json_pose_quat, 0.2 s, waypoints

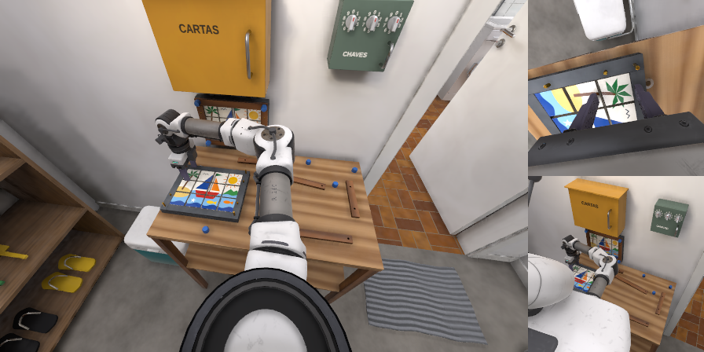R 769 300 47, 0 0 -100, 99 -13 0, 62. Base. Camera 248 1 631, 65 1 -76, 2 -100 0
{"arm": {"position": [0.769, 0.300, 0.047], "rotation": [0.001, -0.750, -0.661, -0.003], "gripper": 0.062}, "base": [0.000, 0.000, 0.000]}

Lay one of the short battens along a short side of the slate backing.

{"arm": {"position": [0.753, 0.293, 0.055], "rotation": [-0.006, -0.750, -0.661, -0.003]}}
